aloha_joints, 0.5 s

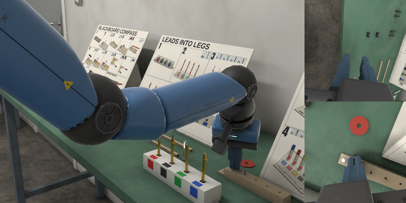R joints -6 36 57 11 -74 -30, 709 -108 40, 31 21 -93, 57 -82 0, 1. L joints 17 -9 141 3 -107 75, 409 302 158, 43 7 -90, 90 -2 43, 22. Torso joints 672. Base. Camera 153 -605 416, 52 80 -30, 84 -54 0
[0.291, -0.149, 2.459, 0.056, -1.859, 1.304, 0.23, -0.107, 0.632, 0.997, 0.188, -1.293, -0.516, 0.01, 0.672, 0.000, 0.000, 0.000]

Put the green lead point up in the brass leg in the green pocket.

[0.292, -0.150, 2.461, 0.057, -1.859, 1.303, 0.23, -0.126, 0.595, 1.172, 0.150, -1.416, -0.436, 0.00, 0.672, 0.000, 0.000, 0.000]
